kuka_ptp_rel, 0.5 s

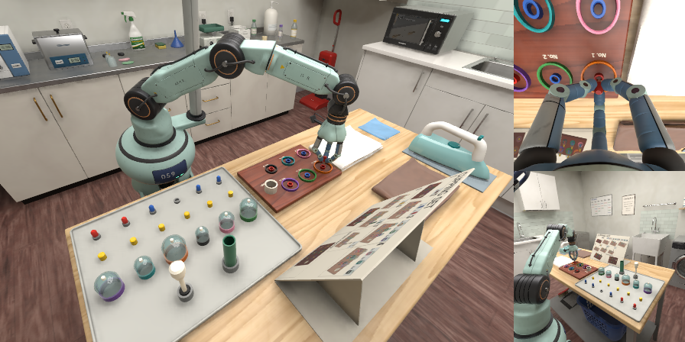R joints -42 47 52 -7 74 -17, 472 431 66, -1 0 -100, 50 87 -1, 8, tips 0 -13 146, 10 6 146, -10 6 146. Torso joints 204. Base. Camera 872 -198 588, -60 47 -65, 60 80 4

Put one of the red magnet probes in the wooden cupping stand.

PTP_REL {A1 -0.28, A2 3.16, A3 -2.84, A4 -1.97, A5 1.48, A6 0.88}
GRIP(0.0)
